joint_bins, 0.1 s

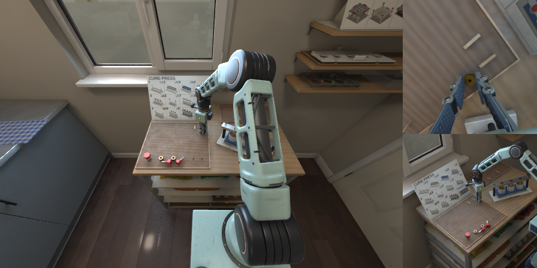R joints -3 50 16 86 -17 47 -40, 582 127 914, 0 -1 -100, 91 -42 0, 24. Torso joints 428. Base. Camera -2 136 1561, 65 0 -76, 1 -100 0

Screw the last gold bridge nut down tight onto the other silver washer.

132 123 131 129 127 133 118 31 128 128 128 128
